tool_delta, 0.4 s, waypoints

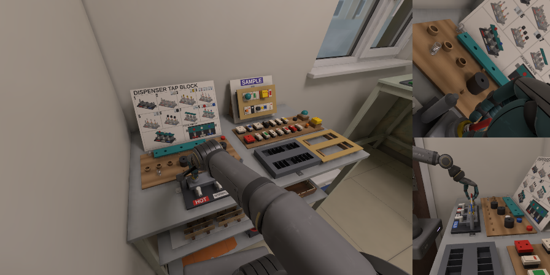R -44 456 371, 0 100 1, -37 0 93, 12, tips 13 25 105, 18 50 105, 4 49 105. Camera 539, 0 62 79, 100 0 0

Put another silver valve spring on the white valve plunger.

R519515458500500500515t500493500i500509500m500509500
